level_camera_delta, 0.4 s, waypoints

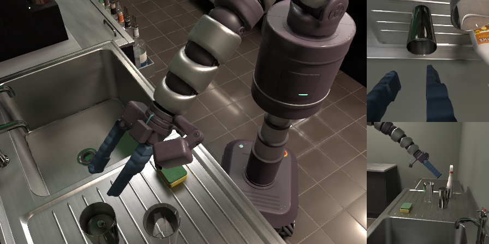R -149 637 361, -55 70 -46, 71 9 -70, 54. Camera 878, 0 76 65, 100 0 0

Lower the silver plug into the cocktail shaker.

R513480521490500508514
